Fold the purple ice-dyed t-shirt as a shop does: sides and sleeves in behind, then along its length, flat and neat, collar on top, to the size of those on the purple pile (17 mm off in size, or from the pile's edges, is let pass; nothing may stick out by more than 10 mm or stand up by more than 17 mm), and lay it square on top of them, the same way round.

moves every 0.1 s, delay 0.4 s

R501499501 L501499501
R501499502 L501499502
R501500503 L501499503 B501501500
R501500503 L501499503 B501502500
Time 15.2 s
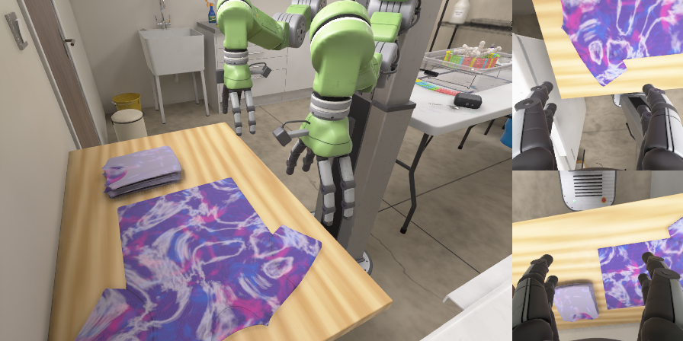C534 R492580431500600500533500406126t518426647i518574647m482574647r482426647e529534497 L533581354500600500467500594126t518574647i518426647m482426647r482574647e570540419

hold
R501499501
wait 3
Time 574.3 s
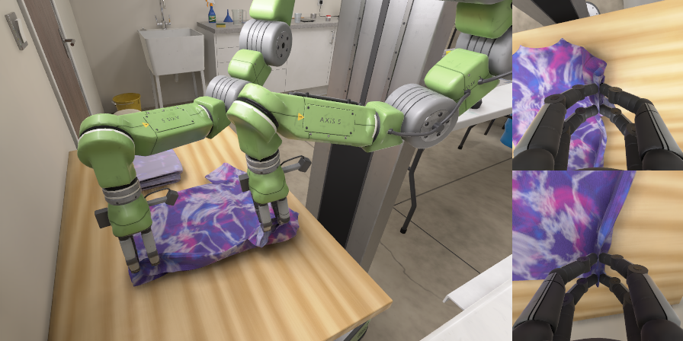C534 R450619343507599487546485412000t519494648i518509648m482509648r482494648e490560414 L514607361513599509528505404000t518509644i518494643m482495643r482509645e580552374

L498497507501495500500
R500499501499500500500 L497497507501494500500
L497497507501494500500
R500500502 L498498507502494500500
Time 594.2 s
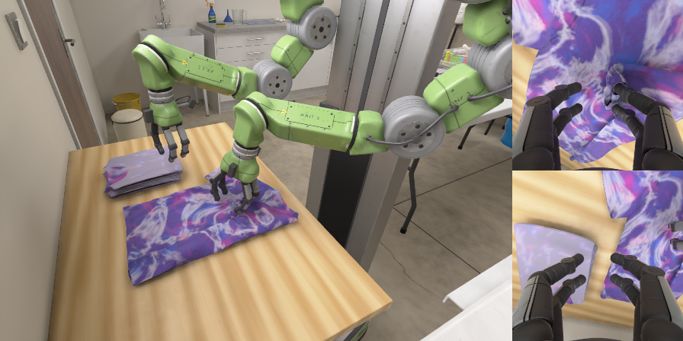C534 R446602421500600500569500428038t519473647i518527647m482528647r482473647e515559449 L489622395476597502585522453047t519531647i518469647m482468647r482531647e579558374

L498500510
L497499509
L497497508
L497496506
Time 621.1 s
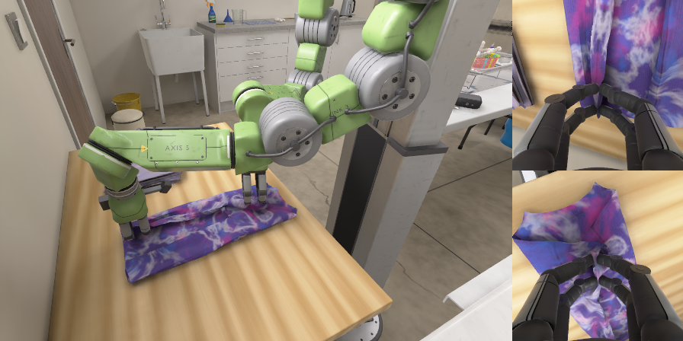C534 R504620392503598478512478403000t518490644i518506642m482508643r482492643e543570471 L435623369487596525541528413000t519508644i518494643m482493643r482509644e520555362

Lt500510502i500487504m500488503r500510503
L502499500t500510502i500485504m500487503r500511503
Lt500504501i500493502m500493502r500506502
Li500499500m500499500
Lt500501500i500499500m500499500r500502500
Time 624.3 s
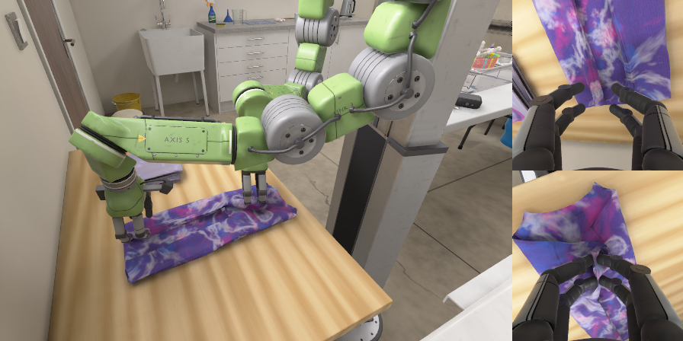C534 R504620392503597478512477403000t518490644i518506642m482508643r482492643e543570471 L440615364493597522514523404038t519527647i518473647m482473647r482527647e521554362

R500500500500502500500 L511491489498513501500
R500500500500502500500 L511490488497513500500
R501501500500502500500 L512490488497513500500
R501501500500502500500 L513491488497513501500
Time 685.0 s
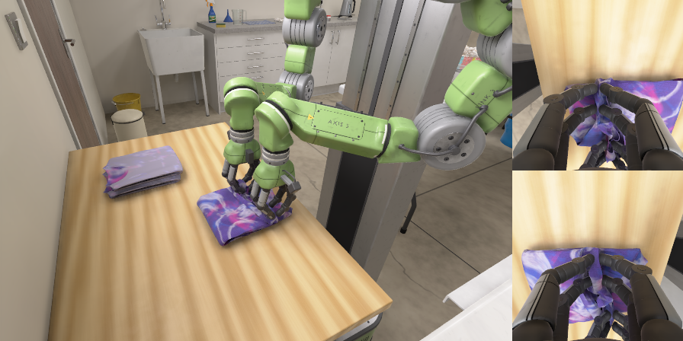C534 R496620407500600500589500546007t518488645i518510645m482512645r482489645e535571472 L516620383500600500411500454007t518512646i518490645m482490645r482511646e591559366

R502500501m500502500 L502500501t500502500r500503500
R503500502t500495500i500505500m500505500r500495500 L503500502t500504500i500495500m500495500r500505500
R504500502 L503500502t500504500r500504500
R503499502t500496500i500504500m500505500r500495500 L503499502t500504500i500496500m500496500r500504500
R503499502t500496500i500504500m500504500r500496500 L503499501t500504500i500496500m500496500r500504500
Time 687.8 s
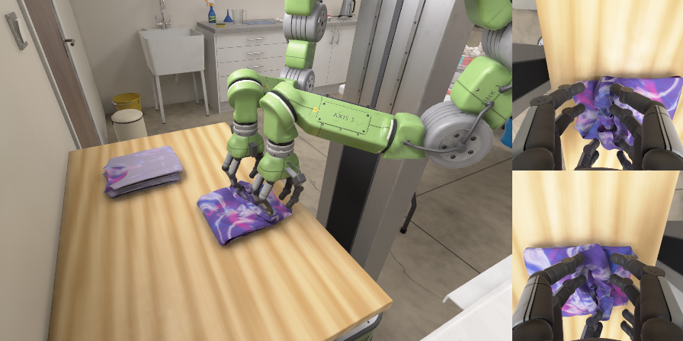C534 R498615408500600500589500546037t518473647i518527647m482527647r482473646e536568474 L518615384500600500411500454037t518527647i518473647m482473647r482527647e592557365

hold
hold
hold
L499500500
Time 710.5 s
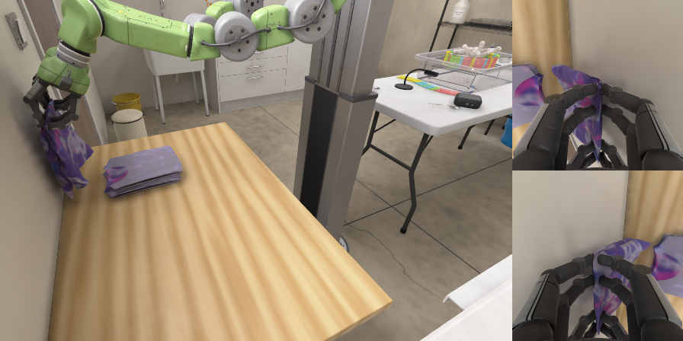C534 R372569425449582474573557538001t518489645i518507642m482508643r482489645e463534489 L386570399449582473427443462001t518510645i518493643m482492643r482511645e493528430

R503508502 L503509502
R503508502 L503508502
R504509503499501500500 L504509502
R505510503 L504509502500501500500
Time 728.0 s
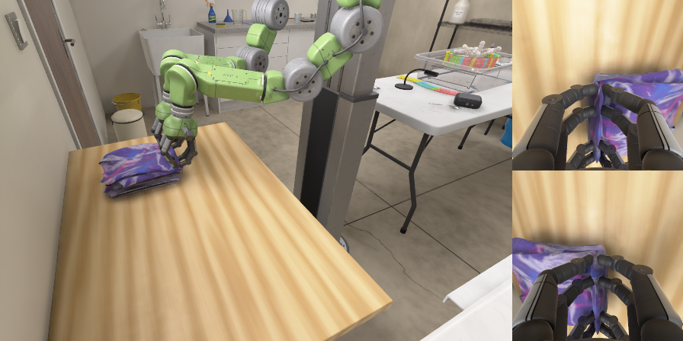C534 R432616456479597489586524544001t518489643i518506641m482507641r482489643e500562517 L445616429479597489414476455004t519512644i518492642m482492642r482510643e535556441

R498504500499500503500t500522488 L498502498498499503500r500469481
Lr500468481
R498503500 Lm500529483
hold
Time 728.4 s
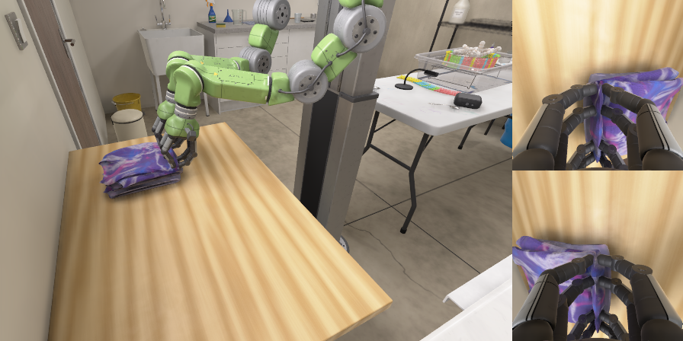C534 R431616456472595485584532543001t518489644i518507642m482507642r482489643e503563519 L445616429472595485416468457003t519512644i518492642m482492642r482510644e539557441

hold
hold
hold
hold
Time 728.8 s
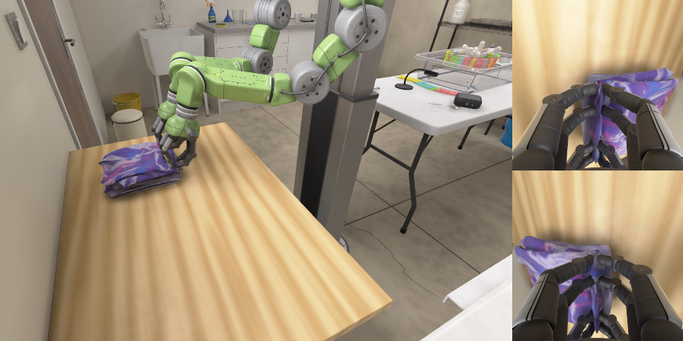C534 R431616456470594484583534543001t518489644i518507642m482507642r482489644e504564520 L444616429470594484417466456003t519511645i518492643m482492642r482510644e540558441

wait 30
R499499500500500501500 L500498499
R499495500499500502500 L500494499499500502500
R499491500499500503500 L499490499499500503500r500468480
R499488500499500504500m500472483r500532481 L499488500498500503500t500476487
R499486499498500504500 L498486500498500504500
R498486499498500504500 L499486499498500504500r500467480
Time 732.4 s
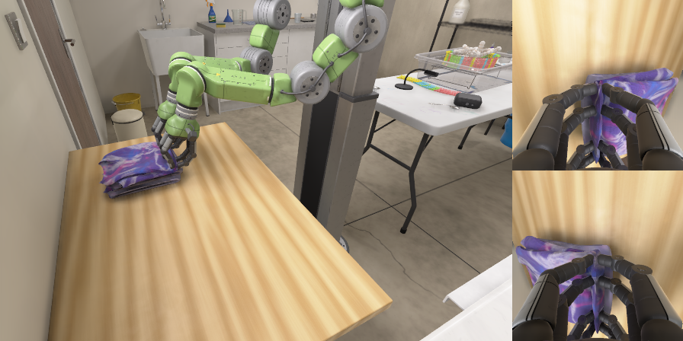C534 R431615455470594484583535543001t518489644i518507642m482506642r482489644e504564520 L444615429470594484417466456003t519511645i518492643m482492642r482510644e540558441

R496485498498500504500 L497485498498500504500
R495485498498500505500 L496485498497500504500i500530482
R494484497497500505500i500473484 L494485498497500505500
R494485497498500505500 L494485497497500505500m500529482r500467479
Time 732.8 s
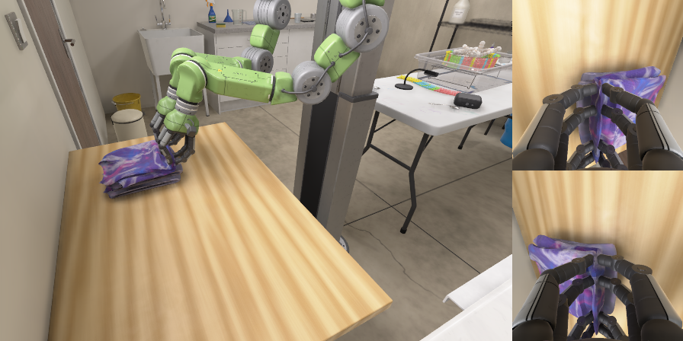C534 R430611455465592482582539542001t518489644i518506642m482506642r482489644e505564521 L443611428466592482418461457003t519511645i518492643m482492643r482511644e542558441

R493484496498500505500 L493485496498500505500
R492483496498500505500m500471483 L492484495498500505500
R491483495498500504500 L491483495498500504500
R490484495498500503500 L490484495498500504500
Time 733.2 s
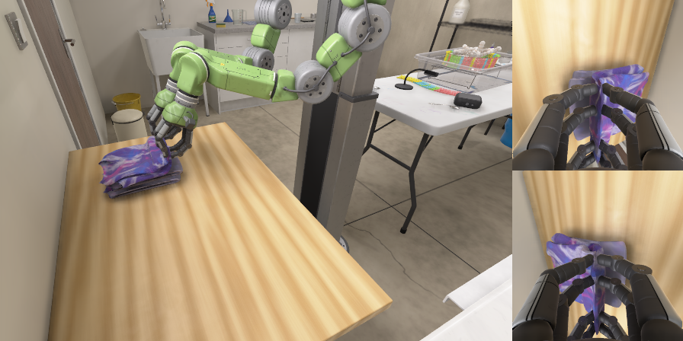C534 R427605454460589479579546541001t518489644i518506642m482506642r482489644e505564522 L441605427460589479421455459003t519511645i518493643m482492643r482511645e543557442

R489484495498500503500i500472483 L489484495498500503500
R489484495499500503500t500523487m500472482r500533479 L489484495499500503500
R488483494499500503500 L489483494499500502500
R488483494 L489483494499500502500
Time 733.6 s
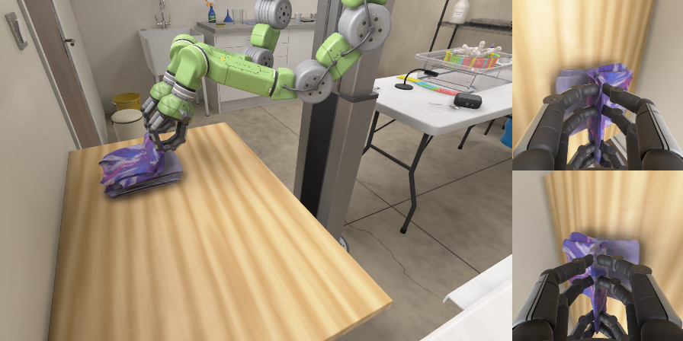C534 R424598452454586476576552540001t518489644i518506642m482506643r482489645e504563521 L437598425455586476424449460003t519512645i518493643m482493643r482511645e542557441

R487482494499500501500 L488483494499500502500
R487483494499500501500 L487483494
R487483494 L487483493499500501500
R487483493500500501500 L487482493
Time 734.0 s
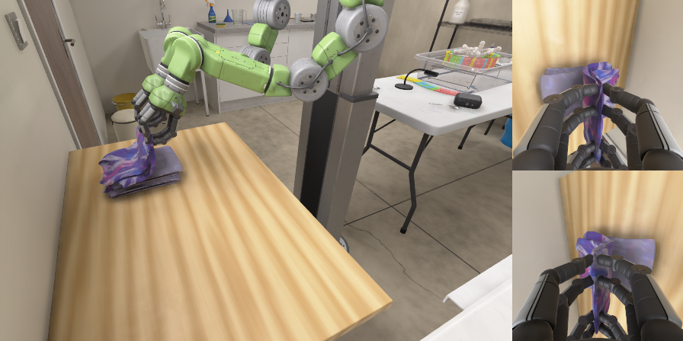C534 R418592449451583475574555539001t518489644i518506642m482506643r482489645e501562518 L432592422451584475426445461003t519512645i518493642m482493643r482511645e538556441

R487482493 L487483493
R487483493 L486483493
R486483493 L486483493
R486483493499500501500 L487483493
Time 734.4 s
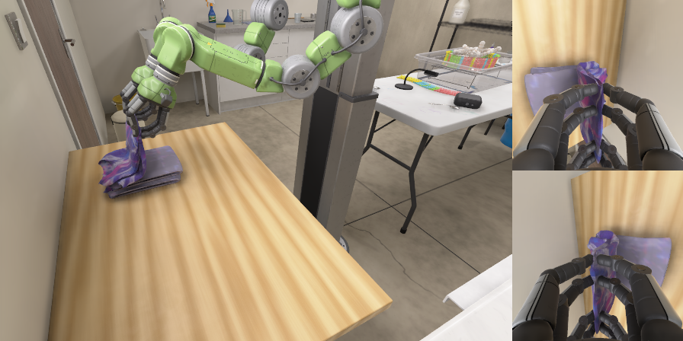C534 R413585446450583474573556538001t518489644i518506642m482506643r482489645e496560513 L427585420450582474427443462003t519512645i518493642m482493643r482511645e532553440

R486483493 L486483493
R486484493 L486483493
R485484493 L486484493500500501500
R485485493 L485485493
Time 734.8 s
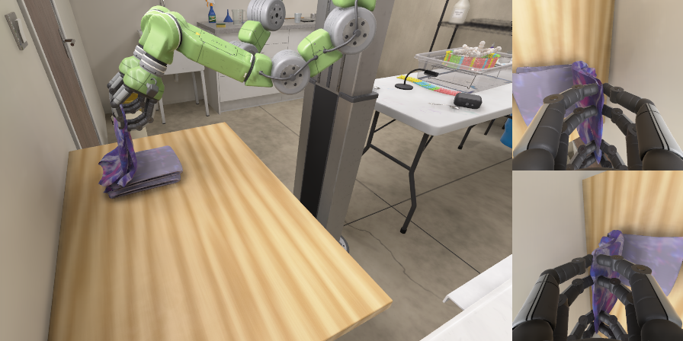C534 R407578443450582474573557538001t518489644i518506642m482506643r482489645e490556508 L421578416450582473427443462003t519512645i518493642m482493643r482511645e525550439

R485485493 L485486492
R485487492 L485487492
R485488492 L485488492
R484489492 L484489492
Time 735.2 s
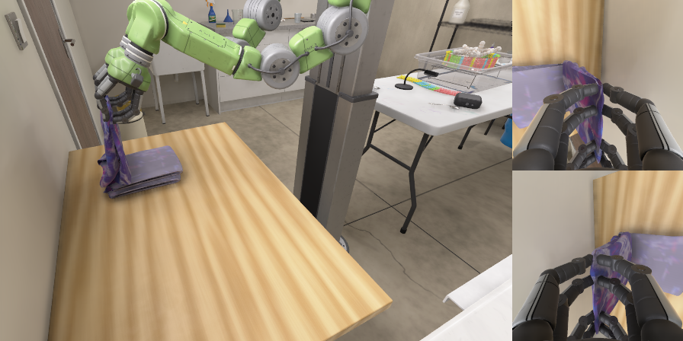C534 R400572440449582473573557538001t518489644i518506642m482506643r482489645e484552504 L414572413450582473427443462003t519512645i518493642m482493643r482511645e518546438

R484491492 L484491492
R484493492 L484493492
R484495492 L484495492
R484496492 L484496492
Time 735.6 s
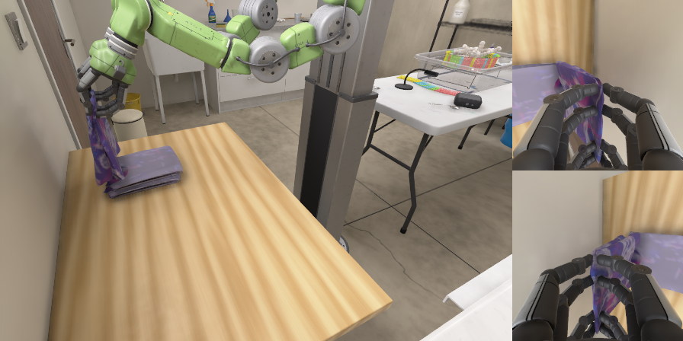C534 R393567436449582473573557538001t518489644i518506642m482506643r482489645e478548499 L407567410449582473427443462003t519512645i518493642m482493643r482511645e511541436

R485499492 L485499492
R485500493 L485500492
R486502494 L486502493
R487503494 L488503493
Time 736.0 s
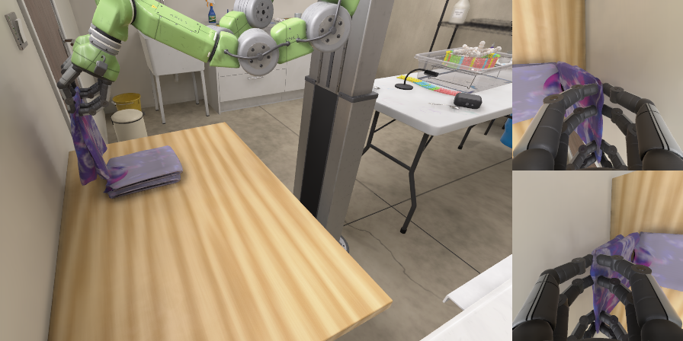C534 R386564433449582473573557538001t518489644i518506642m482506643r482489645e473543495 L400564406449582474427443462003t519512645i518493642m482493643r482511645e505537434

R489505495 L490505494
R491505495 L491505495
R492507496 L492506496
R493507496 L493507496
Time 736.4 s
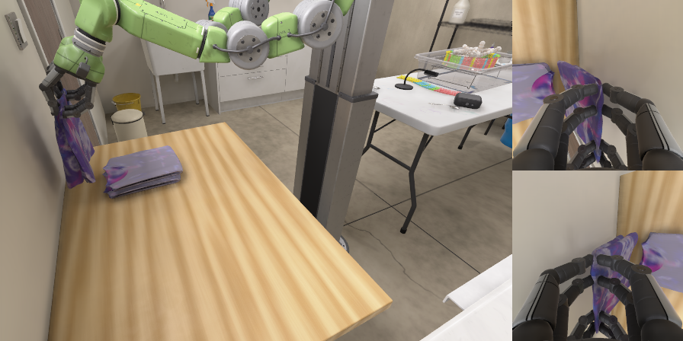C534 R379564429449582473573557538001t518489644i518506642m482506643r482489645e468539492 L393564402449582474427443462003t519512645i518493642m482493643r482511645e499533432

R494508497 L494508497
R495506498 L495508498
R498505500 L498504499
hold
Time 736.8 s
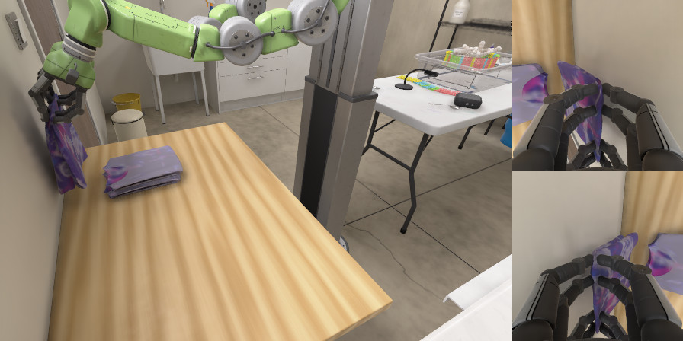C534 R375567427449582473573557538001t518489644i518506642m482506643r482489645e465536491 L389567400449582473427443462003t519512645i518493642m482493643r482511645e495530431

hold
hold
hold
hold
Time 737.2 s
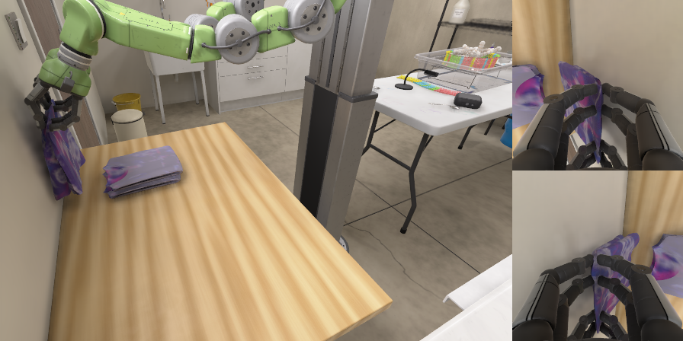C534 R372570426449582473573557538001t518489644i518506642m482506643r482489645e464535490 L386571399450582473427443462003t519512645i518493642m482493643r482511645e494529430

hold
hold
hold
hold
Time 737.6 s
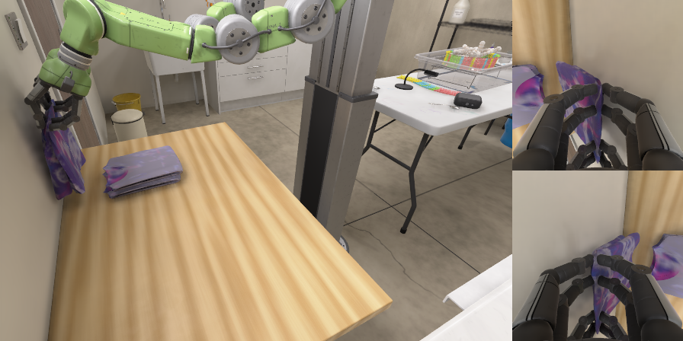C534 R372570426449582473573558538001t518489644i518506642m482506643r482489645e464535490 L386570399449582473427443462003t519512645i518493642m482493643r482511645e494529430

hold
hold
hold
hold
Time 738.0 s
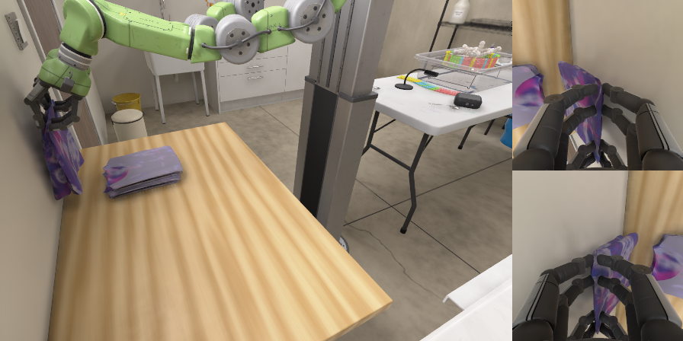C534 R372570426449582473573558538001t518489644i518506642m482506643r482489645e464535490 L386570399449582473427443462003t519512645i518493642m482493643r482511645e494529430

hold
hold
hold
hold
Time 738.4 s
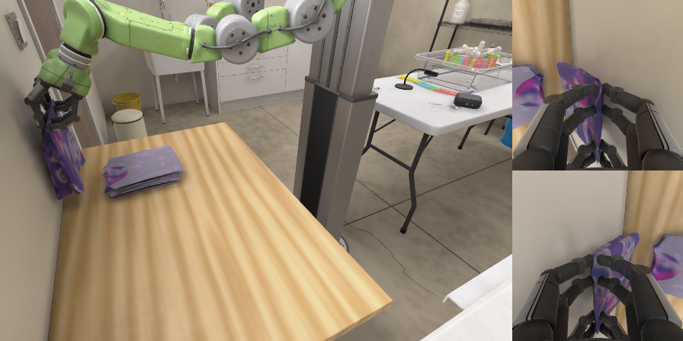C534 R372570426449582473573558538001t518489644i518506642m482506643r482489645e464535490 L386570399449582473427443462003t519512645i518493642m482493643r482511645e494529430

hold
hold
hold
hold
hold
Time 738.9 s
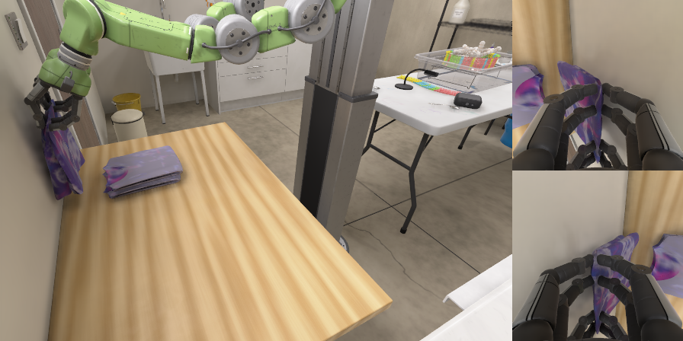C534 R372570426449582473573558538001t518489644i518506642m482506643r482489645e464535490 L386570399449582473427443462003t519512645i518493642m482493643r482511645e494529430

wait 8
R502501501 L502502501
R502504501 L502505501
R503507501 L503507501
R503507501 L504507501
R504507502 L505507502
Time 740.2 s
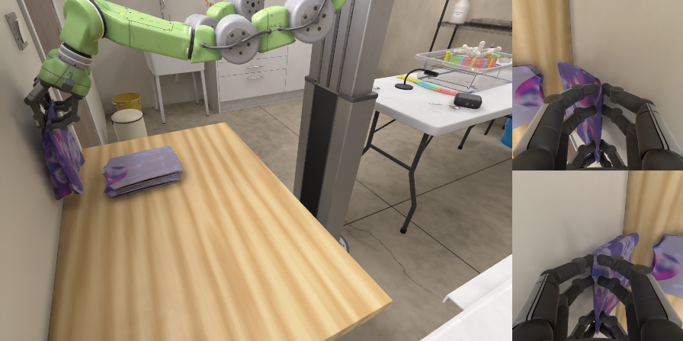C534 R372570426449582473573558538001t518489644i518506642m482506643r482489645e464535490 L386570399449582473427443462003t519512645i518493642m482493643r482511645e494529430

R505507503 L505507502
R507508504 L506507503
R508507504 L507507504
R508506504 L509507504
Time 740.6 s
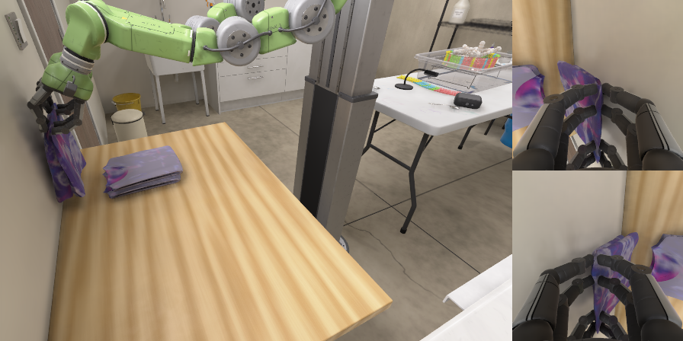C534 R373573426449582473573557538001t518489644i518506642m482506643r482489645e464536490 L387573399449582473427443462003t519512645i518493642m482493643r482511645e495531430

R509506505500500501500 L510506504499500501500
R510505505 L511505505
R512504506499500501500 L511504506499500501500
R512502506499500501500 L512502506500500502500
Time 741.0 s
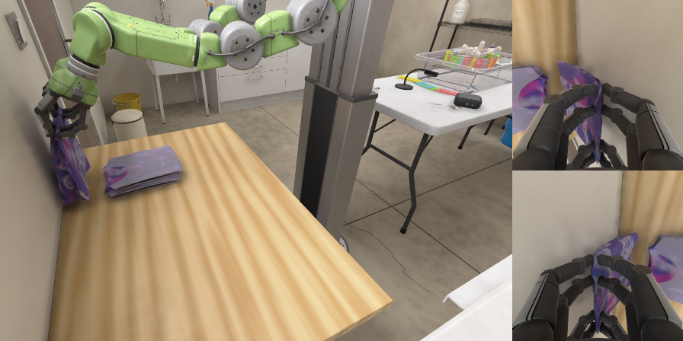C534 R375576427449582473573558538001t518489644i518506642m482506643r482489645e466539492 L389576400449582473427443462003t519512645i518493642m482493643r482511645e497533431

R513502506499500502500 L513503506
R513502506 L513502506499500501500
R513502507 L513502506499500501500
R513501507500500501500 L514502507499500501500
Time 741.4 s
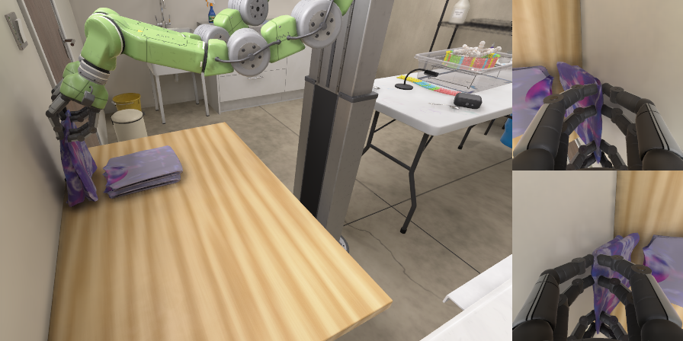C534 R378579429448581473572558537001t518489644i518506642m482506643r482489645e470543494 L392579402448581473428442463003t519512645i518493642m482493643r482511645e501537432

R514502507499500502500 L514501507499500502500
R514502507 L514501507
R514501507499500502500 L514502507499500502500
R514501507 L514502507
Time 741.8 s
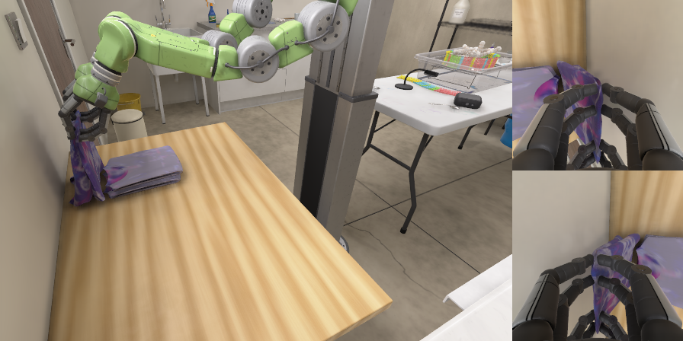C534 R383580431447580472571560537001t518489644i518506642m482506643r482489645e475547497 L397580404447580472429440463003t519512645i518493642m482493642r482511645e506542434

R515503507499500502500 L515503507499500502500
R514503507499500502500 L514502507
R515504507499500502500 L515504507499500502500
R514504507499500502500 L515504507499500502500
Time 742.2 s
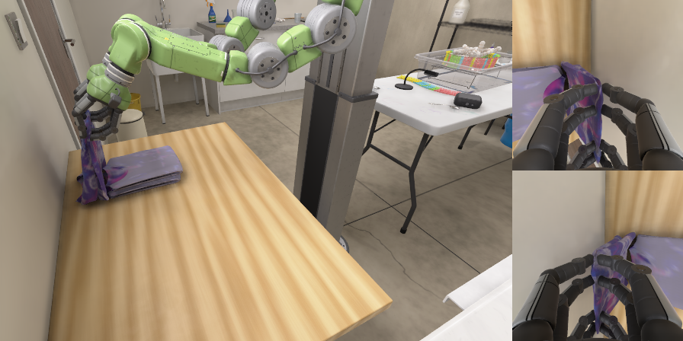C534 R389581434445578471570562536001t518489644i518506642m482506642r482489645e480551501 L402581407445578471430438464003t519512645i518493642m482493642r482511645e513546436

R515505507499500502500 L515505507499500502500t500475486
R515504507499500502500 L514504507499500502500
R514505507499500502500 L514505507499500502500
R514507507 L514506507499500502500
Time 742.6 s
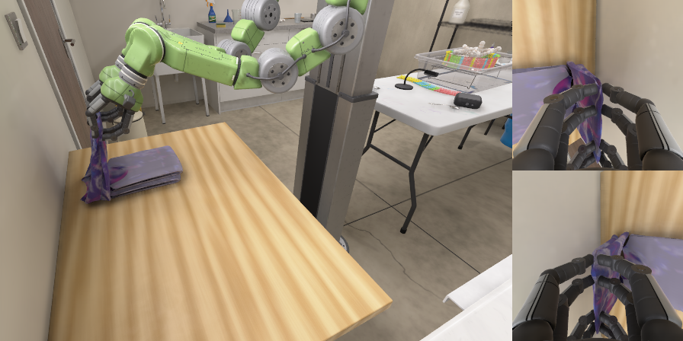C534 R394582437443576470568564535001t518489644i518506642m482506642r482489645e486555505 L408582410443577470432436465003t519512645i518493642m482493642r482511645e519549437

R514507507499500502500 L514507507499500502500
R514507507 L514508507499500502500
R514508507499500502500 L514508507499499502500
R513508507499500502500 L513509507499500502500
